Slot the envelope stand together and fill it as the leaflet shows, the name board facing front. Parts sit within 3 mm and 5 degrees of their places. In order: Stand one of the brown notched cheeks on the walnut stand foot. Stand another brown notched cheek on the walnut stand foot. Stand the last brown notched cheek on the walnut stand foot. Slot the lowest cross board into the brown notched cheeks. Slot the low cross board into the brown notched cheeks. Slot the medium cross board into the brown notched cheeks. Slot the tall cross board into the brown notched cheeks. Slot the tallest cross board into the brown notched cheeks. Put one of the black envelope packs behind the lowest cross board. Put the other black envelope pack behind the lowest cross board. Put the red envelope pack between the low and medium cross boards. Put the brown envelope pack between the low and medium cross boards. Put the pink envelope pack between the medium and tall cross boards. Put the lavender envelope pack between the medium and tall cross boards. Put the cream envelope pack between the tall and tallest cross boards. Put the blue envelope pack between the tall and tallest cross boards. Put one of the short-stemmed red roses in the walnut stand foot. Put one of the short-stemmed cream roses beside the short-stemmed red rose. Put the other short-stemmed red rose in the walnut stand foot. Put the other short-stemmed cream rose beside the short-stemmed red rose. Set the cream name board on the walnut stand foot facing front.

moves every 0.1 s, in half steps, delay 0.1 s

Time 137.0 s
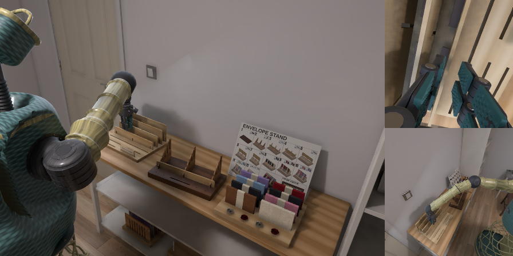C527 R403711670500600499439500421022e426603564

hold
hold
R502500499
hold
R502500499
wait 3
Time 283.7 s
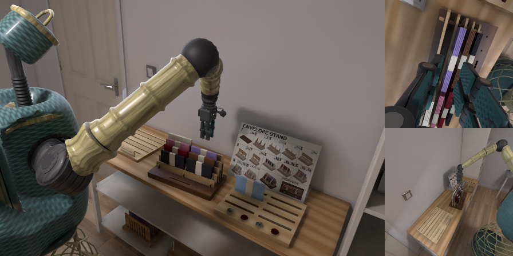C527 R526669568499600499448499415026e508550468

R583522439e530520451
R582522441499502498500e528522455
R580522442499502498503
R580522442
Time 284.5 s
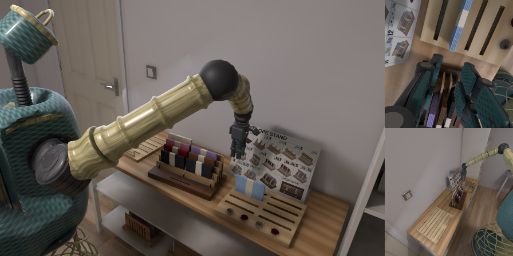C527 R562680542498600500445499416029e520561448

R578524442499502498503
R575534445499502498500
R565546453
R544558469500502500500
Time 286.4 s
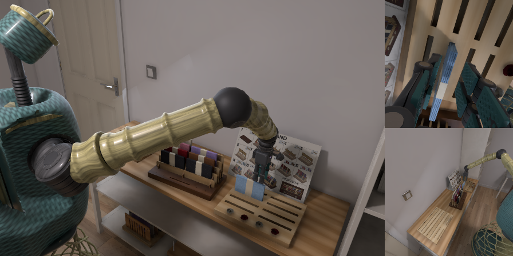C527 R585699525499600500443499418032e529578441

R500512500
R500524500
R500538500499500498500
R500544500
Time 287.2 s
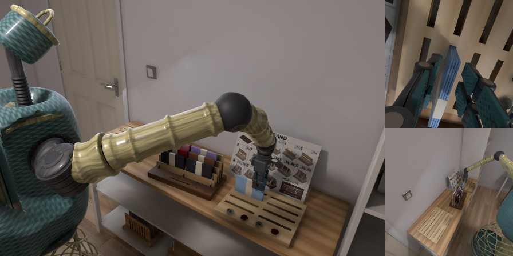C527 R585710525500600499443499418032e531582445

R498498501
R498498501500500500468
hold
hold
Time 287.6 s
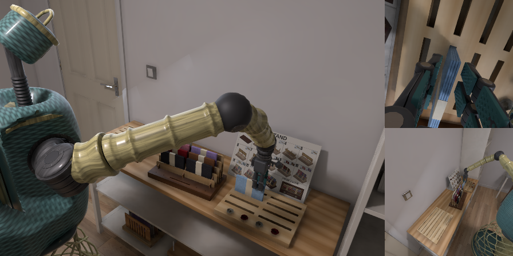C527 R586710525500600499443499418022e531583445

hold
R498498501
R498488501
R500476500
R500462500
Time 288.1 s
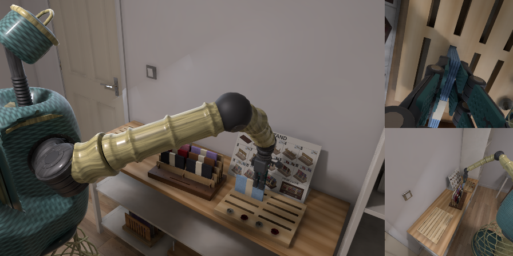C527 R586709525500600499443499418012e531582445

R497456499
R497462499e495486487
R498472501
R500486500
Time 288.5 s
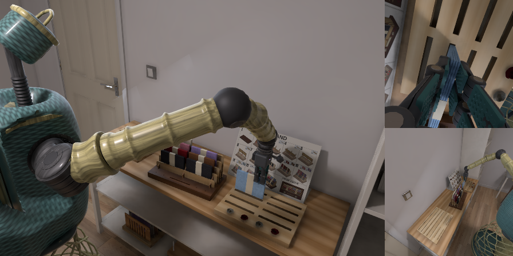C527 R585701525500600500443500418012e529578442

hold
R498498501
hold
R498496501
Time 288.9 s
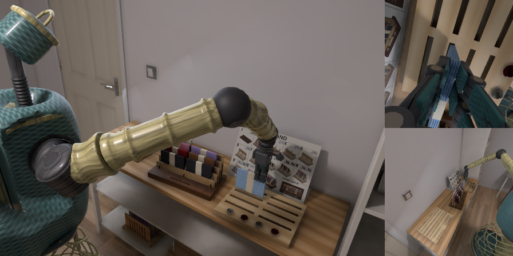C527 R585700525500600499443499418012e529578442

R500482500
R498462501
R496430502
R492406507
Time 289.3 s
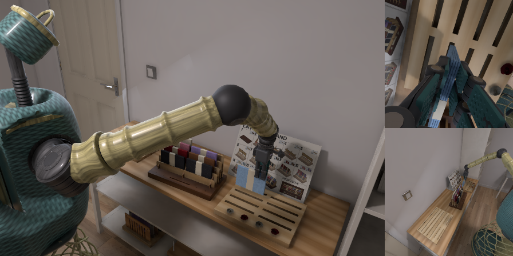C527 R585694525500600499443499418012e528575441

R477398520e479452486
R460404531
R445420546498498501500
R432432555498496501500
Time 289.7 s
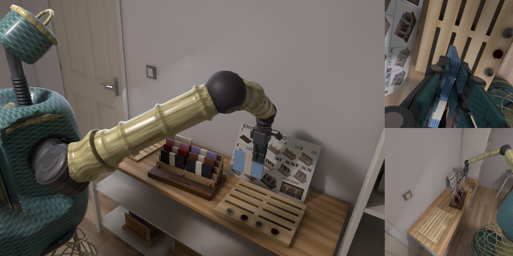C527 R580674530500600500443500418012e523565438

R427440558500496500500
R427440558e474462523
R427440558500498500500e473466526
R427442563500496500500
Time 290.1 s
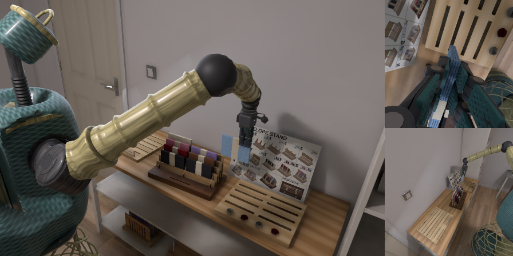C527 R564660542500600499445500416012e517555443

R425442564
R426442561501496502500
R427440558
R429446557500498500500
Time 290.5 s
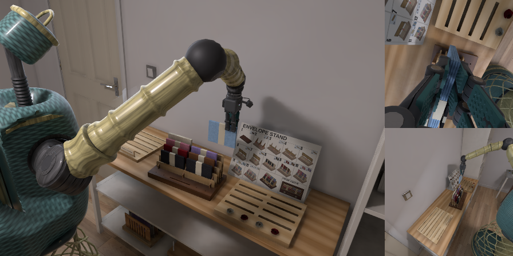C527 R549648555500600500448500415012e510547450

R431464558500498500500e475480537
R436488553500496500500
R459526534
R481556515
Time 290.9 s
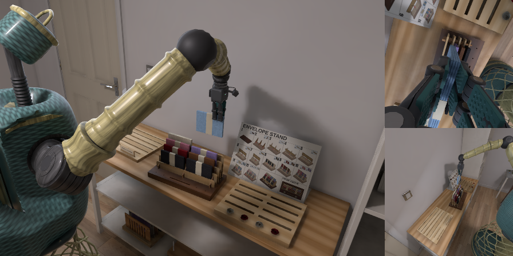C527 R535642567501600499450500414012e504542458

R496572505
R498568501501500502500
R497552499
R499532498
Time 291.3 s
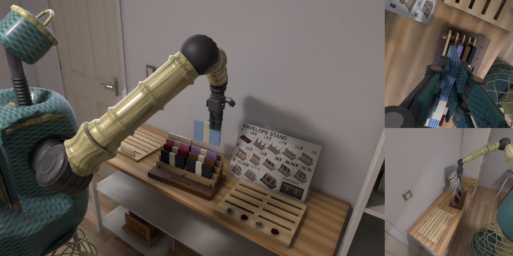C527 R534657568500600499450500414012e506546464

R499514498
R500504500
hold
hold
R498510501
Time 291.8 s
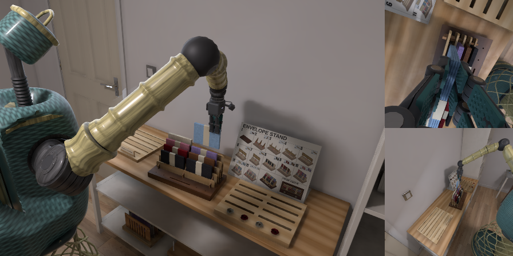C527 R534660568500600500450500414012e507548465

R498520501
R498530501e509514504
R497530499e511514503
R499530498
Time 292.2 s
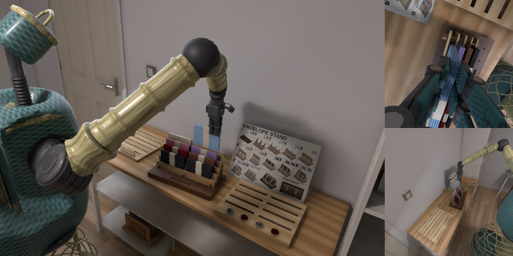C527 R534663568501600500450500414012e508549466

R499526498
R498524501
R498524501
R500534500
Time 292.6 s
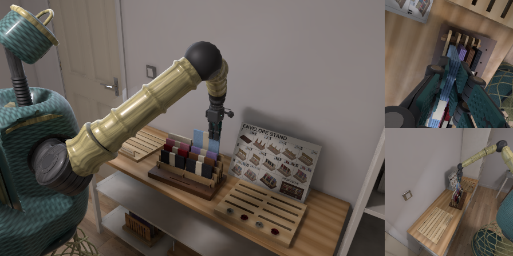C527 R533670568500600500450500414012e509552467

R500548500
R500556500
R500554500
R499542498
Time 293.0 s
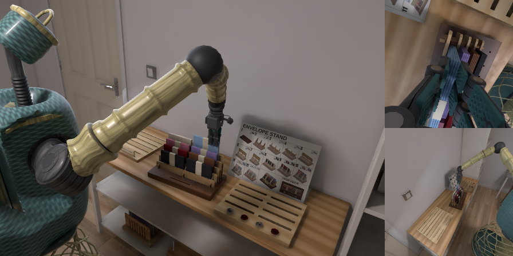C527 R534679568500600499450500414012e510556471

R497526499
R498510501
hold
R500502500
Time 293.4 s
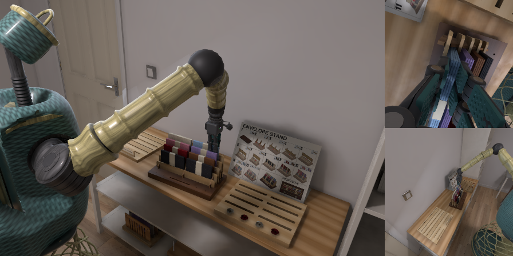C527 R533686568500600500450500414012e512559473

hold
R500502500500500500511
hold
hold
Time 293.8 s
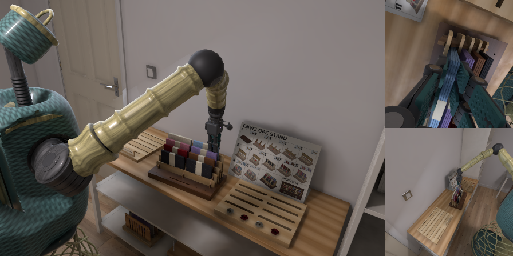C527 R534686568500600500450500414022e512559473

hold
hold
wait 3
R500482500e500494491
R500462500e496486484
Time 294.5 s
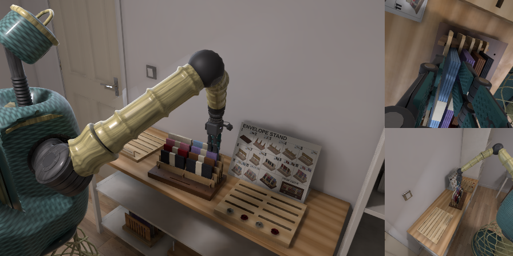C527 R534686568500600500450500414023e512559473

R499432498e489470476
R502412495500504500503e484460467
R507422476500516500500e485460460
R516454455500528500504e489466456
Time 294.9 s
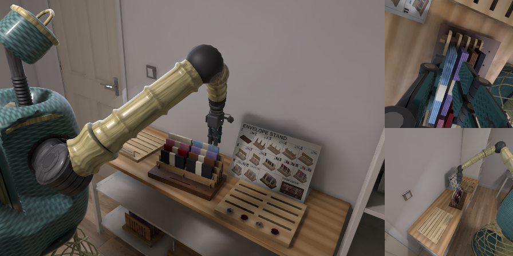C527 R534673567500600500449500414023e510553468

R524492444500534500500e497478461
R525522441500536500500
R524538439500538500500
R524538439500538500505
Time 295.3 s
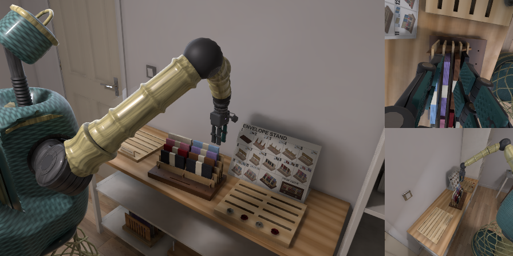C527 R538669556501600501430501428027e508548459

R524536439500538500500
R524538439500538500500
R525540438500538500500
R525540438500538500504
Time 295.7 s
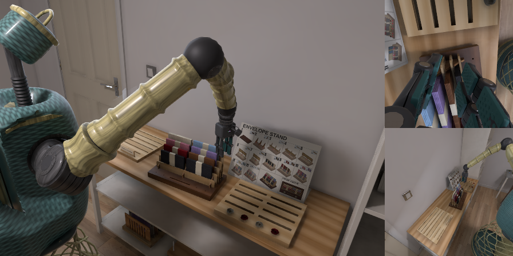C527 R543678543501600501413501451032e509546455

R524538439500538500500e506504478
R522538440500536500500e507506480
R524538439500536500500e506502485
R525538441500538500504
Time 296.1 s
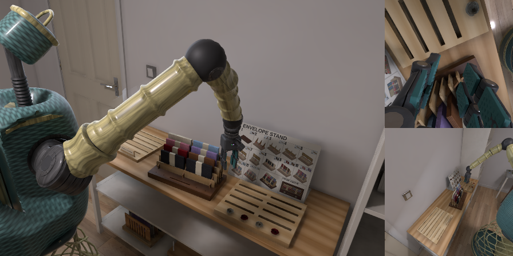C527 R548687530500600501403501478036e510547450

R523538442502538499500
R522538440502536499500
R524538439500536500500
R525538436500538500504
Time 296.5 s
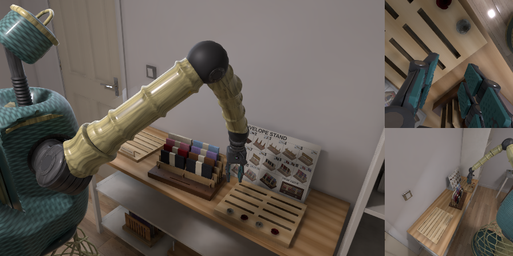C527 R554695517501600502400501506040e511548448

R524538439500538500500
R524538439500538500500
R524540439500538500500
R522540440500536500504
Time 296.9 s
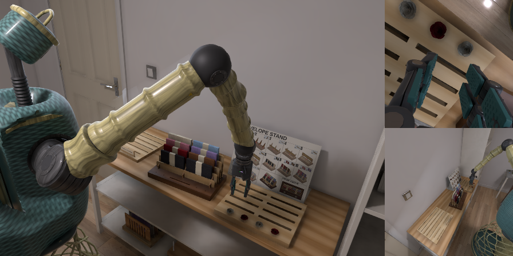C527 R559704504501600502406500534044e513550447

R520542448500530500500
R516542459500524500500
R510538476500516500500
R502528492
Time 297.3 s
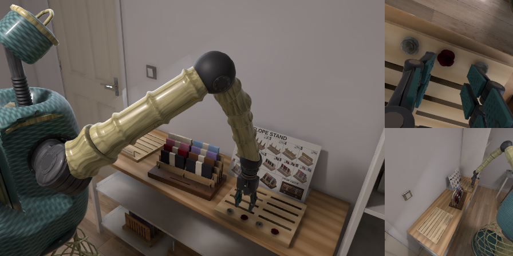C527 R563713492501600502416500554048e516554446

R500512500
R498502501
hold
hold
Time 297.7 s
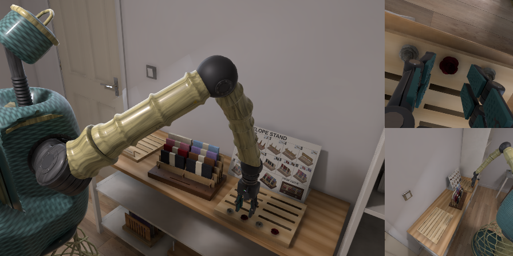C527 R564717491501600502418500557048e518557447

Re502502492
Re508508473
Re513514457
Re515518448
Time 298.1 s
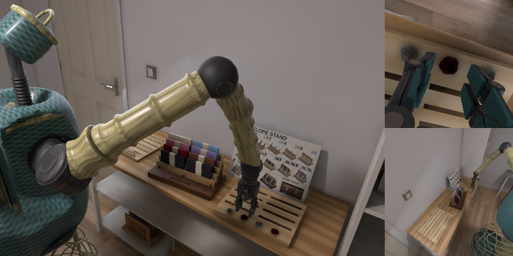C527 R564717491501600502418500557048e519558444

R498500501e518520445
Re518524442
Re517528440
Re517534436
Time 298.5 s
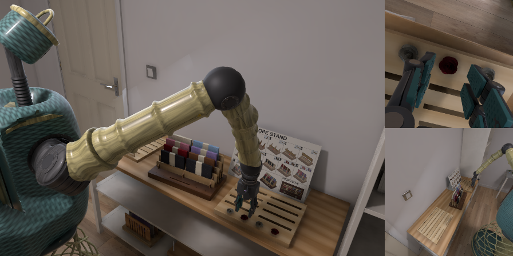C527 R564717491501600502418500557048e522562433

Re516536434
Re516540437
Re515544435
Re515550435
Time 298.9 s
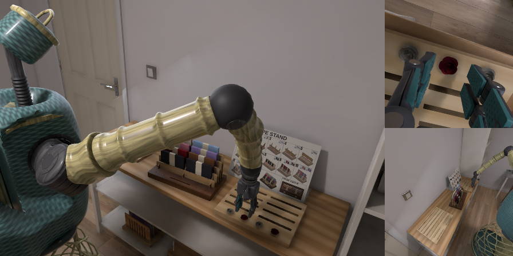C527 R564717491501600502418500557048e526570420

R498500501e514554438
Re512556439
Re510558440
Re509562445
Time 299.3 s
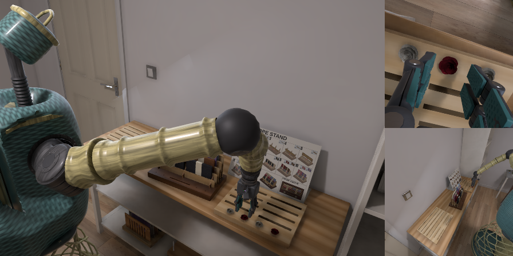C527 R564717491501600502418500557048e529581406

Re506560449
Re505562451
Re504560457
R498500501e502558462
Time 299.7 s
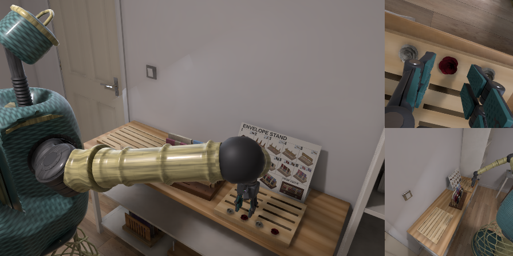C527 R564717491501600502418500557048e530594395

Re500560463
R497500504e500558466
Re500558470
R498500501e498546476
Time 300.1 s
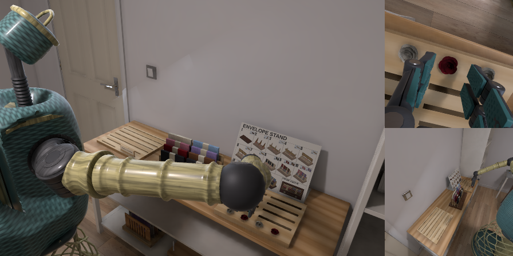C527 R564717491501600502418500557048e530607388

hold
hold
hold
hold
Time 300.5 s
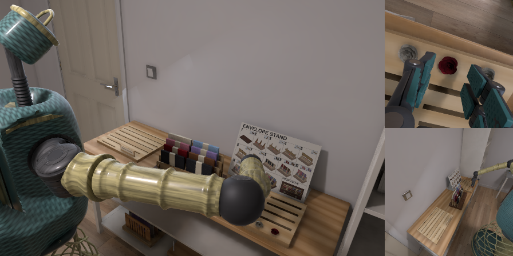C527 R564717491501600502418500557048e530613385

hold
R500510500
R500524500503500501500
R500536500
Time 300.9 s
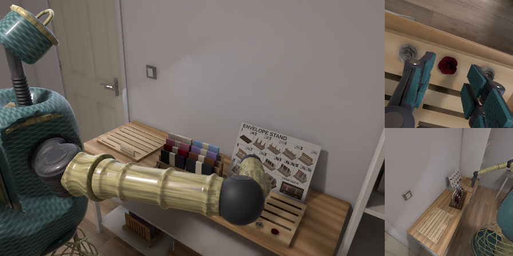C527 R564718491501600502418500557048e530613385

R500540500
R501534502
R498524501
R498510501
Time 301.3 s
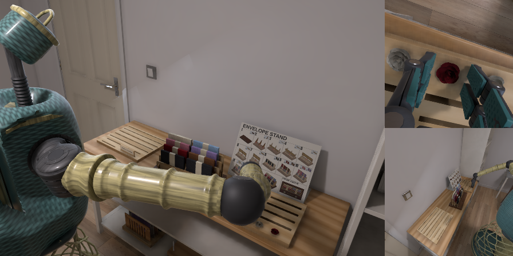C527 R564726491501600503418499557048e531615387

hold
hold
R500498500500500500487
hold
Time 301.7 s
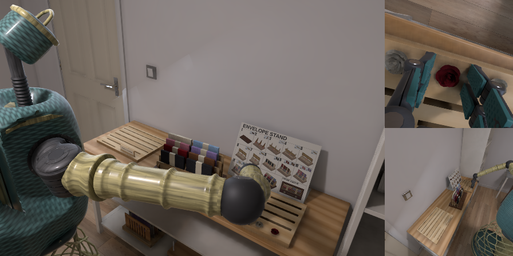C527 R564727491501600503418499557048e532615388

hold
hold
R498500501500500500497
hold
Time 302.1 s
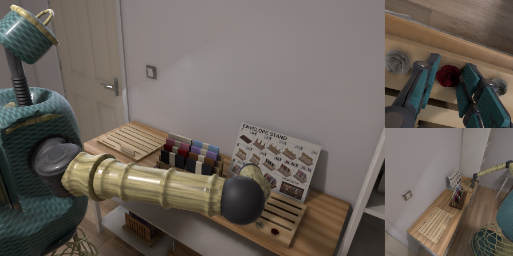C527 R564727491501600503418499557035e532615388

R498498501500500500493
hold
hold
hold
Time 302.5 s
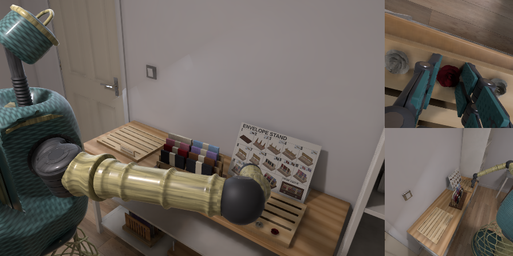C527 R564727491501600503418499557031e532615388

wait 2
R500484500
R500466500e495496487
R498442501e492490481
R494428501e490484478
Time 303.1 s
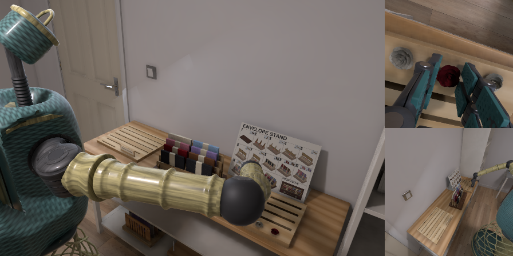C527 R564723491501600503418499557031e531614386

R486414512
R471412523
R447436540
R426464556e509480534
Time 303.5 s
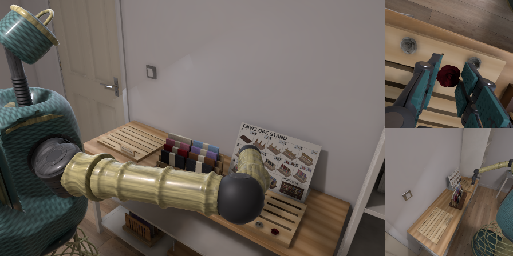C527 R560705494501600503418499557031e529609383

R416488564500498500500e513484545
R414496568500498500500e515486553
R414498568500498500500e517486564
R411500567e516486567
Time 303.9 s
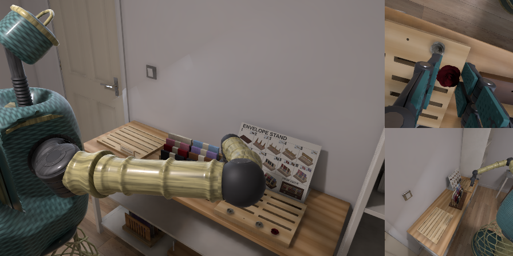C527 R543702508502600503417500556031e532605392

R413500566501498502500e513484570
R413500566e513486573
R414498568501498502500e511486578
R414498568e508484582
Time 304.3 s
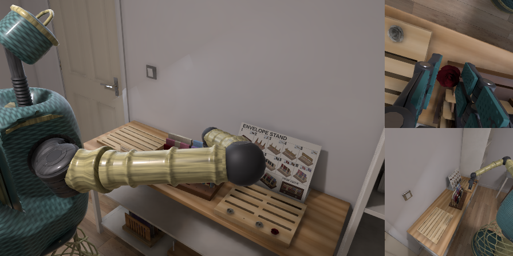C527 R524702522502600503417500555031e535602408

R413498566500496500500e506486586
R413500566e503490589
R413500566e501494593
R413500566501498502500e496492593
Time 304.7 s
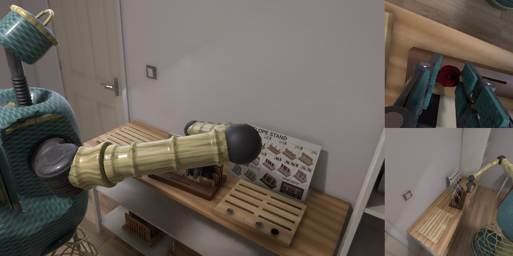C527 R506702537502600503416501553031e536599427

R415498565e492490593
R415498565501498502500e488494595
R413498566e485496597
R413500566500498500500e481498599
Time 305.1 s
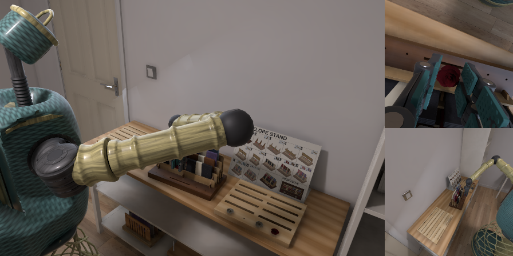C527 R488702551502600503415500552031e534597448

R415500565500498500500e475498600
R415500565e471500598
R416502564501498502500e468502595
R422510558e468508588
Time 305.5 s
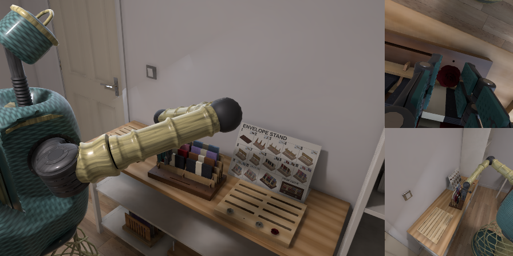C527 R469702565502600502414501552031e529596470

R443528545e475522571
R463544527e484530550
R483542511503498501500e492526527
R495530503e499516510
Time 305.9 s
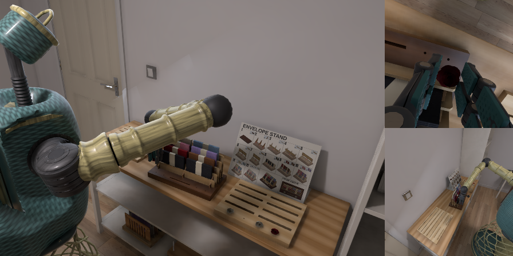C527 R458709574501600502414500551031e524600486

R500514500e501510502
hold
hold
hold
hold
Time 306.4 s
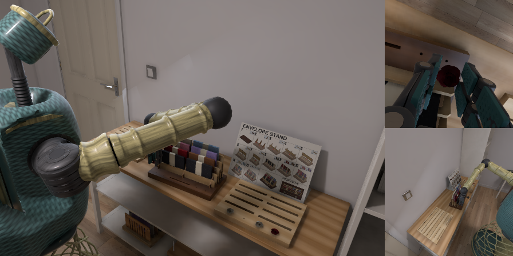C527 R458712574501600503414500550031e523602487

hold
R502502499
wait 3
R500508500
R501520502
